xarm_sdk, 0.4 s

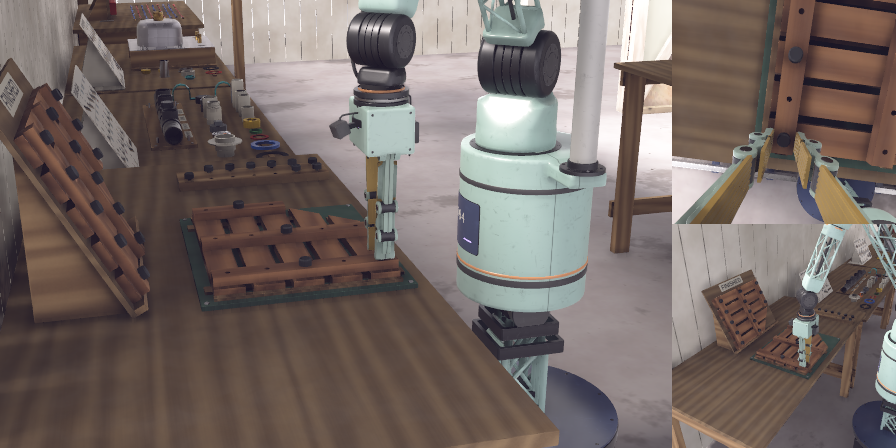R 447 390 71, 0 0 -100, 0 -100 0, 35. Base. Camera 857 1799 613, -22 -92 -33, -97 23 -1
arm.set_servo_cartesian([447.3, 390.1, 71.4, -179.9, 0.0, -0.1])
arm.set_gripper_position(167)
base.move(0.0, 0.0, 0.0)

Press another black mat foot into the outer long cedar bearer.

arm.set_servo_cartesian([449.0, 349.3, 93.5, -179.9, 0.0, -0.1])
base.move(0.0, -0.1, 0.0)
